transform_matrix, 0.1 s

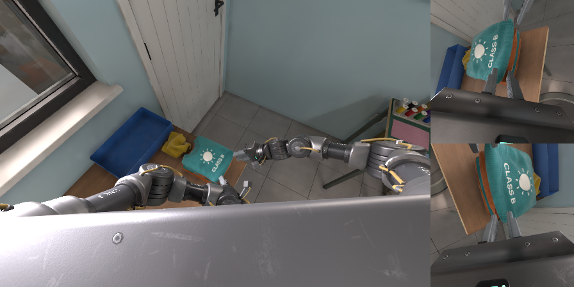R 446 -127 111, 21 69 -69, 39 59 71, 21. L 334 -53 110, 78 20 -60, -39 -59 -71, 21. Base. Camera 115 -4 854, 48 -3 -88, -6 -100 0
right matrix: -0.897 0.389 0.209 0.446 0.417 0.592 0.690 -0.127 0.145 0.706 -0.693 0.111; gripper: 0.021
left matrix: 0.492 -0.394 0.776 0.334 -0.784 -0.588 0.199 -0.053 0.378 -0.706 -0.598 0.110; gripper: 0.021
base: 0.000 0.000 0.000

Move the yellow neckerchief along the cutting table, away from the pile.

right matrix: -0.896 0.396 0.202 0.444 0.420 0.601 0.680 -0.135 0.148 0.694 -0.705 0.121
left matrix: 0.458 -0.404 0.791 0.328 -0.784 -0.603 0.146 -0.057 0.418 -0.687 -0.594 0.119
